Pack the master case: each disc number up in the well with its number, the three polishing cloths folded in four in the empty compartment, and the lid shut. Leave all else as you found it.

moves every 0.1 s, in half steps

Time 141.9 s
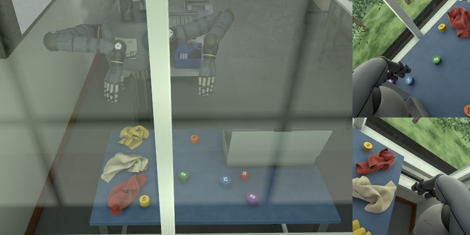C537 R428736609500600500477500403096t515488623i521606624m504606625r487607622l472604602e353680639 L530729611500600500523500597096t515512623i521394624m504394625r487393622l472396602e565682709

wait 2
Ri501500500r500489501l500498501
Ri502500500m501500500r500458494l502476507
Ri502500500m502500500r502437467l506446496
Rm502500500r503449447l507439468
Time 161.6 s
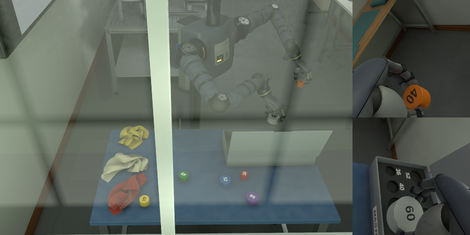C537 R623778611500600500581500441052t516514624i524581625m506580625r490543556l478542551e543726569 L679773690500600500418500558033t516477624i524429625m506429625r490457556l478458551e646703782

R493512421500510500500e457498484
R495510420500512500500
R495510420500512500500
R493510423500510500500
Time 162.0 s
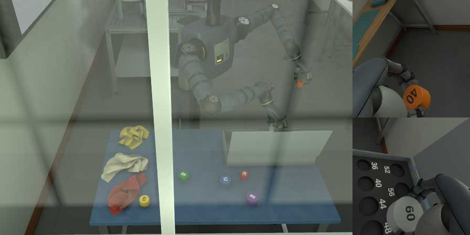C537 R622781593500600500576500435052t516514624i524581625m506580625r490543556l478542551e534725566 L679773690501600500418501558033t516477624i524429625m506429625r490457556l478458551e646703782

R494510431500508500500
R495508443500506500500t500522496m501490498
R497504457499506498500
R498502471
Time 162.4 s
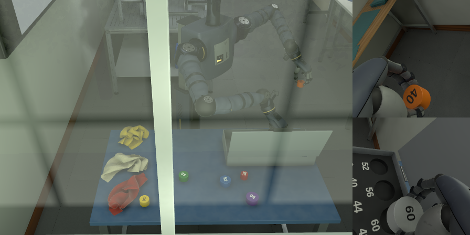C537 R621783581500600500572500431052t515514624i524581625m507581625r490543556l478542551e529724564 L679773690501600500418500558033t516477624i524429625m506429625r490457556l478458551e646703782

R498502486498502501500
hold
R500498500
hold
hold
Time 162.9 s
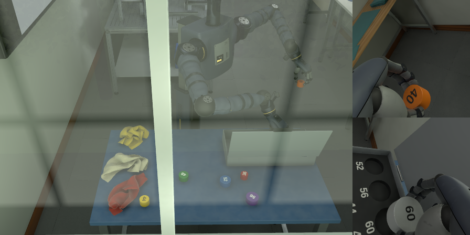C537 R621783579500600500572500431052t515514624i524581625m507581625r490543556l478542551e529724564 L679773690500600500418500558033t516477624i524429625m506429625r490457556l478458551e646703782

R500504500
R500510500
R500516500
R500520500
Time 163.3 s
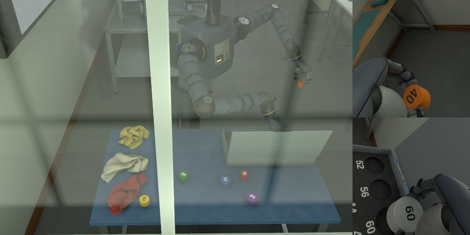C537 R621785579500600500572500430052t515514624i524581625m507581625r490543556l478542551e529725564 L679773690501600500418500558033t516477624i524429625m506429625r490457556l478458551e646703782

R500526500
R500530500
R500532500
R500532500
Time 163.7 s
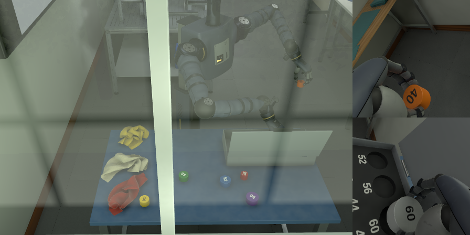C537 R621792579500600500572500430052t515514624i524581625m507581625r490543556l478542551e529728565 L679773690501600500418500558033t516477624i524429625m506429625r490457556l478458551e646703782

R500526500
R500522500
R500516500
R500512500
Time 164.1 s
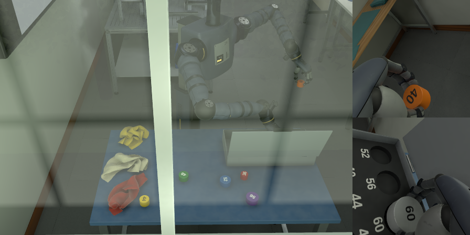C537 R621797579500600500572500431052t515514624i524581625m507581625r490543556l478542551e530731566 L679773690501600500418500558033t516477624i524429625m506429625r490457556l478458551e646703782

hold
hold
hold
R498502499
R498506499
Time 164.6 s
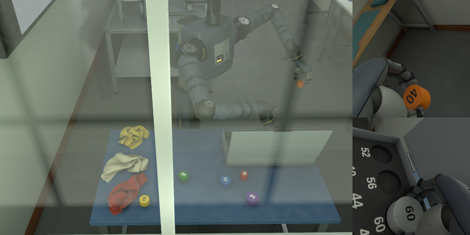C537 R621798578500600500572500431052t515514624i524581625m507581625r490543556l478542551e530731566 L679773690500600500418500558033t516477624i524429625m506429625r490457556l478458551e646703782

R498506501
R500506500
R500506500
R500506500t502522496
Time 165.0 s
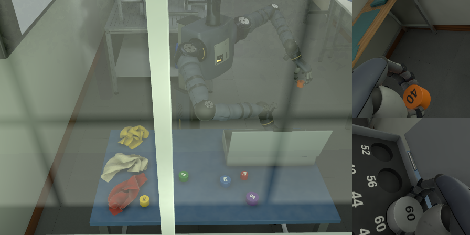C537 R621800578500600500572500430052t515514624i524581625m507581625r490543556l478542551e530732566 L679773690500600500418500558033t516477624i524429625m506429625r490457556l478458551e646703782

R500504500
R498504501
R498506501
R500506500
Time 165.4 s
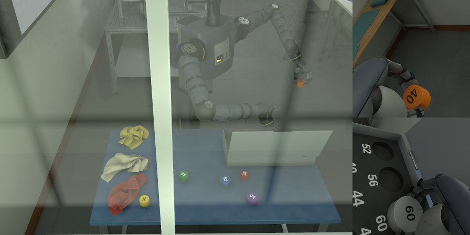C537 R621801578500600500572500430052t515514624i524581625m507581625r490543556l478542551e530732567 L679773690500600500418500558033t516477624i524429625m506429625r490457556l478458551e646703782

R500504500
R500504500
hold
hold
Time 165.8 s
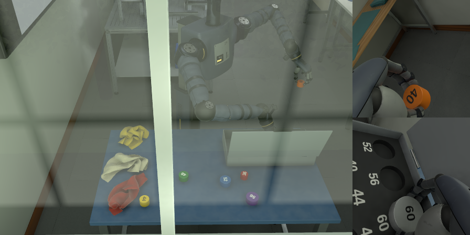C537 R621802578500600500572500430052t515514624i524581625m507581625r490543556l478542551e530733567 L679773690501600500418500558033t516477624i524429625m506429625r490457556l478458551e646703782

hold
R498500501
R498502501
hold
R500502500
